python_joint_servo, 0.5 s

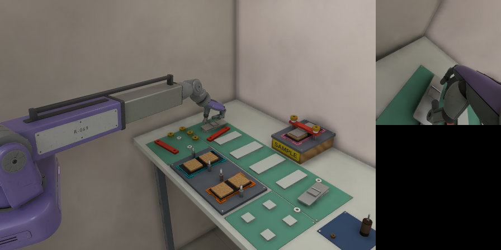R joints -31 81 263 -17 -47 29, 788 408 28, -1 0 -100, 99 16 -1, 22, tips 16 20 105, 16 77 105, 6 37 87, -8 31 78, -18 32 71. Torso joints 703. Base. Camera 287 -789 766, 26 83 -50, 94 -34 -7
arm.servo_j([-0.535, 1.409, 0.263, -0.296, -0.825, 0.508])
arm.gripper.move(0.022)
arm.move_thumb(0.016, 0.020, 0.105)
arm.move_index(0.016, 0.077, 0.105)
arm.move_middle(0.006, 0.037, 0.087)
arm.move_ring(-0.008, 0.031, 0.078)
arm.move_little(-0.018, 0.032, 0.071)
torso.move(0.703)
base.move(0.000, 0.000, 0.000)

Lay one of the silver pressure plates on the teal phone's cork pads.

arm.servo_j([-0.534, 1.383, 0.266, -0.303, -0.799, 0.517])
arm.gripper.move(0.013)
arm.move_thumb(0.018, 0.026, 0.104)
arm.move_index(0.018, 0.069, 0.105)
arm.move_ring(-0.009, 0.032, 0.078)
